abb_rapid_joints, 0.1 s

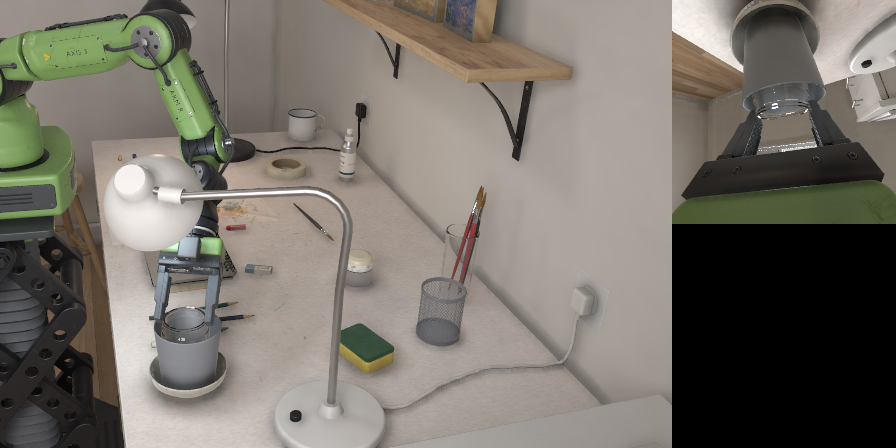R joints 30 68 -5 96 42 4 71, 285 -422 130, -25 -69 -68, 94 -35 0, 66. Torso joints 292. Camera 162 -1396 764, 31 84 -43, 95 -32 6
MoveAbsJ [30.2,67.7,-4.6,95.6,41.9,3.7,70.9], vmax, fine, tool0;
g_MoveTo 65.6;
Set_torso [291.6];

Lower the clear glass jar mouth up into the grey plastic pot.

MoveAbsJ [30.2,69.0,-4.6,95.2,41.9,3.2,71.5], vmax, fine, tool0;
g_MoveTo 59.7;
